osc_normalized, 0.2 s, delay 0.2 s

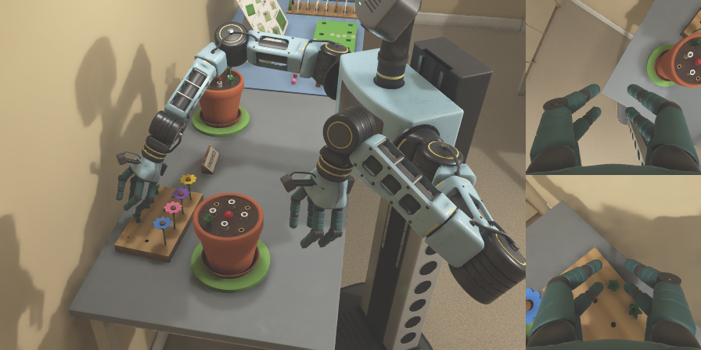R 647 -189 102, 55 15 -82, 25 -97 -1, 29, tips 19 -22 131, 19 23 131, -19 23 131, -19 -23 131. L 360 272 330, 26 0 -96, 0 -100 0, 35, tips 19 26 131, 19 -26 131, -19 -26 131, -19 26 131. Base. Camera 686 914 1038, -27 -73 -63, -94 34 0

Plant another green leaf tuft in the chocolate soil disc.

[0.001, 0.002, -0.098, 0.000, 0.000, 0.000, 0.48, 0.000, 0.000, 0.000, 0.000, 0.000, 0.000, 0.000, 0.000, 0.000, 0.000, 0.000, 0.000, 0.000, 0.000, 0.000, 0.000, 0.000, 0.000, 0.36, 0.000, 0.000, 0.000, 0.000, 0.000, 0.000, 0.000, 0.000, 0.000, 0.000, 0.000, 0.000, 0.000, 0.000, 0.000]
